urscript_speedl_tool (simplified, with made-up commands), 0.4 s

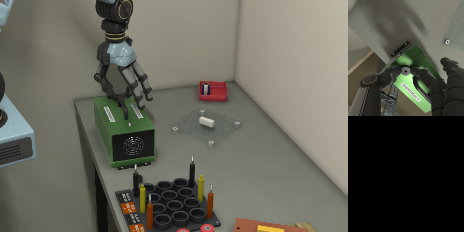R -161 787 1618, 0 100 0, 91 0 -40, 20, tips 0 -23 175, 30 95 176, 0 20 177, -30 98 175. Base. Camera 922, 1 47 88, 100 -2 0

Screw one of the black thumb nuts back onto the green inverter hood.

speedl(in_tool([0.000, 0.000, 0.000, 0.00, 0.00, 0.00]), a=5)
rq_move(243)
set_thumb([0.000, -0.046, 0.017])
set_index([0.000, 0.000, 0.000])
set_middle([0.000, 0.063, 0.028])
set_ring([0.000, -0.005, 0.002])
set_base([0.000, 0.000, 0.000])
